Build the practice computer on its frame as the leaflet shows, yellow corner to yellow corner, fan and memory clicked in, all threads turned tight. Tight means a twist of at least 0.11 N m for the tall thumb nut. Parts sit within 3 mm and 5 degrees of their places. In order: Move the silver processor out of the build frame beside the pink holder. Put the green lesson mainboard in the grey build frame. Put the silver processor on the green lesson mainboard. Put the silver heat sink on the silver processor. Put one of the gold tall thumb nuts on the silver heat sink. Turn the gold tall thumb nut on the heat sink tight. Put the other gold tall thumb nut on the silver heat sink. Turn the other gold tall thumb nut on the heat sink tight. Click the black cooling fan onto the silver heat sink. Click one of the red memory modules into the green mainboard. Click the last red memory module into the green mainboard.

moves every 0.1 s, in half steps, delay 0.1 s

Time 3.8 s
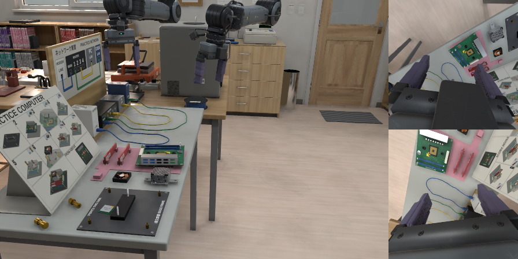C522 R438565553505599491411500454094e473521639 L515574541488599500429491430094e574519615

hold
B501500503
B503501511
B507503523
B510505535
B513506545
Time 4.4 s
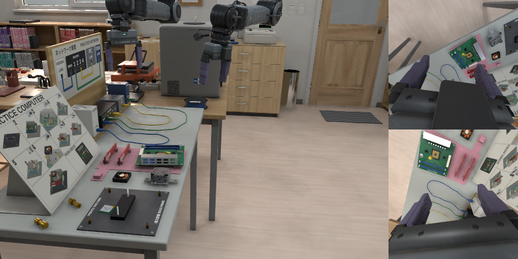C522 R445565544506599491414500448094e474521633 L522574538488599499434491426094e577519615

B516507553
B518509561
B520510568
B521510572
B522511575
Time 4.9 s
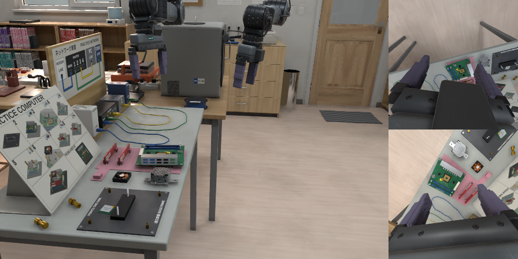C522 R474565516508599493429500429094e481521609 L550574528488599496453491412094e585519616

B522511577
B522511577
B522511574
B520510570
B519509565
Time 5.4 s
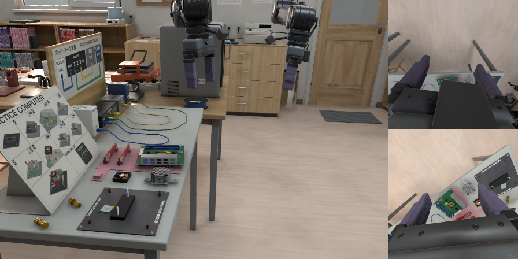C522 R517565493509599495452500412094e497521584 L587574527489599493480491402094e594519621

B517508558
B514507549
B511505540
B509504530
B506502518
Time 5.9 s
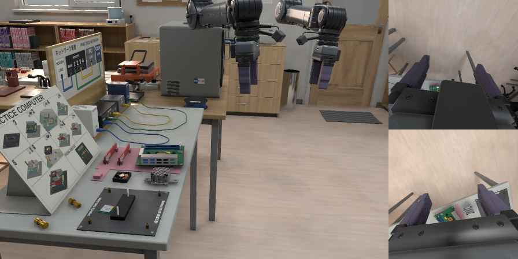C522 R545565486510599497469500405094e509521572 L608574531491599491498491400094e599519625

B502501507
hold
hold
hold
hold
hold
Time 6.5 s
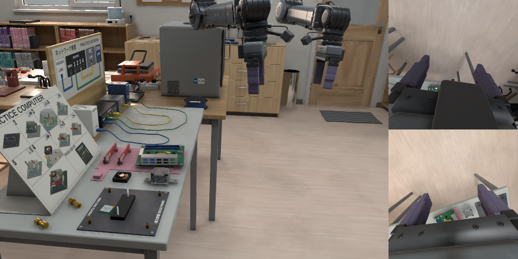C522 R547565486510599497470500405094e510521571 L609574531491599491499491400094e600519625

hold
R500500498500498500500
R497500497498494502500
R492500493497486503500
R490500490497478505500
R489500486497472507500
R484500481496464509500
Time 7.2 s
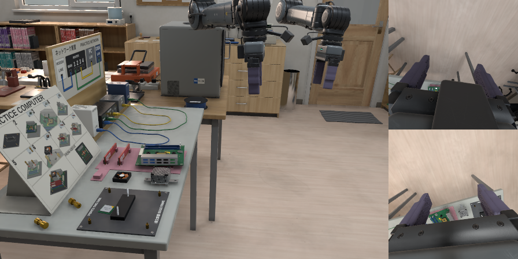C522 R546565484508600496483498402094e509521569 L610574531491599491499491400094e600519625

R479502480494458511500e479500478
R475500477494452511500e474500475
R472498473497446513500e476500472
R471498469497440517500e475498471
R468496466498434519500e473496467
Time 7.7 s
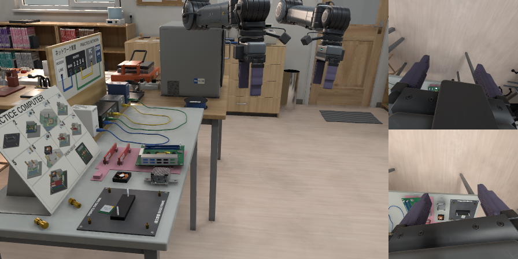C522 R539565477498600493529494404094e503521562 L610574531491599491499491400094e600520626

R463494463498430519500e470496465
R461494459501428522500e470494464
R456492458503424524500e469492462
R454488457505422525500
R452486457508420529500
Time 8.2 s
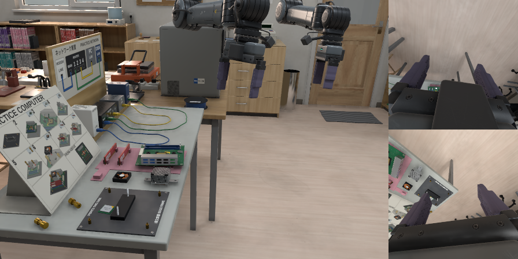C522 R528563467484598488584507446094e494519552 L610574531491599491499491400094e600520626

R451482453511420530500e464484457
R449480452513420532500e462482455
R447478454517420533500e465480458
R447476454520422535500
R447474454522426536500
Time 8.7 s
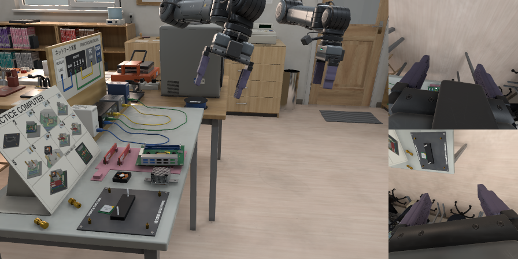C522 R514558454466592481591537520094e485514541 L609574531491599491499491400094e600519626

R445472454524428536500e467476460
R448468456526432535500e465474462
R448468460528434537500e470472465
R434468469530444536500e470474474
R398474493534464534500e465478489
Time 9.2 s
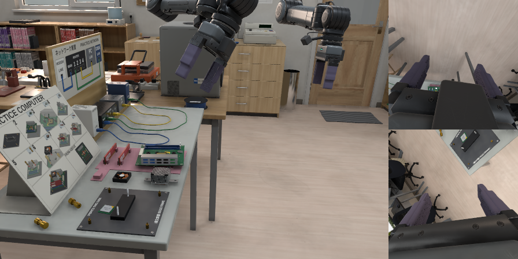C522 R499550442450583475541548578094e476507531 L610574531491599491499491400094e600519626

R374476513539480530500e462482502
R378474522538488527500e464482504
R392472523536490523500e466482503
R403470523535492519500e470482502
R419472521530494516500e476484501
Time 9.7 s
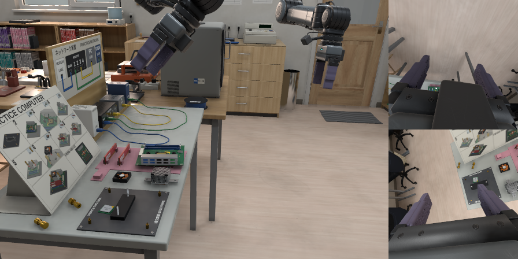C522 R468543446433574493515523596094e467502532 L609574531491599491499491400094e600519625

R433474520527494513500e478486503
R445478518522496510500e482488502
R458480513518498506500e486490501
R471484508513498505500
R483492506
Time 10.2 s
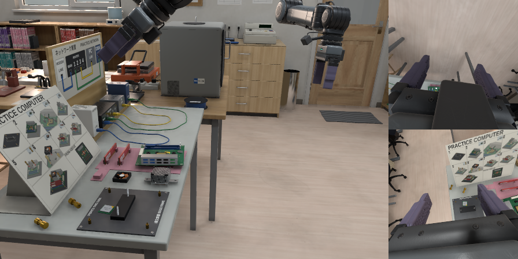C522 R452536450427568506510502599094e462499533 L609574531491599491499491400094e600519625

R491498504502500502500
hold
hold
hold
R502502500 L500502500
R502508500e502508498 L500508500e500508500
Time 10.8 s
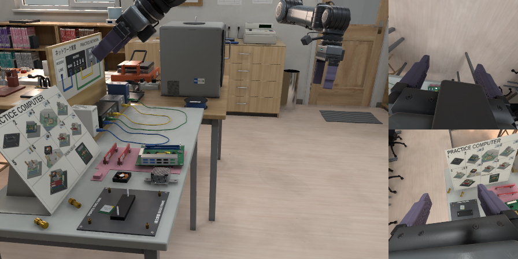C522 R450535451426567507509500600094e462499533 L609574531491599491499491400094e600519625

R500516500e500518500 L500516500e500518500
R498524500e500526500 L500524500e500526500
R500530500e500532500 L500530500e500532500
R500538500e500538500 L500538500e500538500
R500546502e500540500 L500546500e500540500
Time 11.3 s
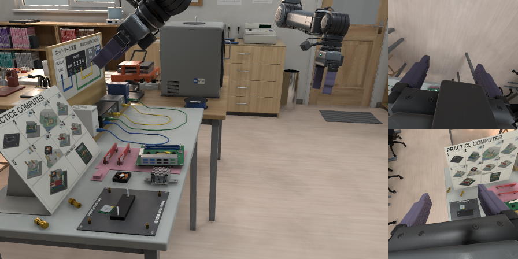C522 R450542451426567507509500600094e462506533 L610581531491599491499491400094e600527625

R500552500e500540500 L500552500e500540500
R500546500e500540500 L500544500e500540500
R500540500e500540500 L500540500e500540500
R500538500e500540500 L500540500e500540500
R500540500e500540500 L500542500e500540500
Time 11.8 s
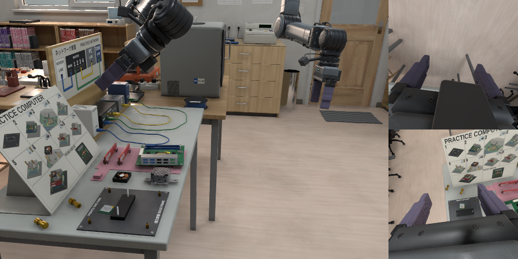C522 R450555451426567507509500600094e462518533 L610593531491599491499491400094e600538625

R500538500e500540500 L500538500e500540500
R500538500e500540500 L500538500e500540500
R500538500e500540500 L500538500e500540500
R500542500e502540500 L500542500e500540500
R500540500e500540498 L500540500e500540500
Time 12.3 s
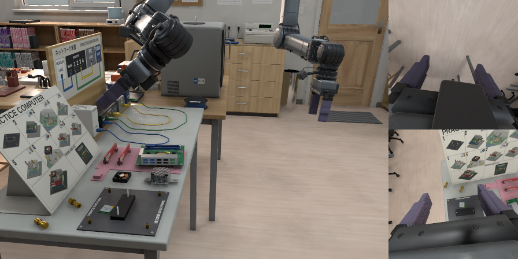C522 R450566451426567507509500600094e462529533 L610604531491599491499491400094e600549625

R500538500e500540498 L500538500e500542500
R500540500e500540500 L500540500e500542500
R500540500e502540500 L500540500e500540500
R500538500e500540500 L500538500e500540500
R500540500e500540498 L500540500e500540500
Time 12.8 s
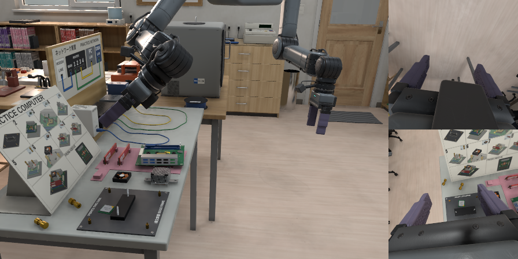C522 R450577451426567507510500600094e462540533 L610616531491599491499491400094e600560625

R500540500e500540500 L500540500e500540500
R500542500e500540500 L500542500e500540500
R500540500e500540500 L500540500e500540500
R500540500e500540500 L500540500e500540500
R500540500e500540500 L500538500e500540500
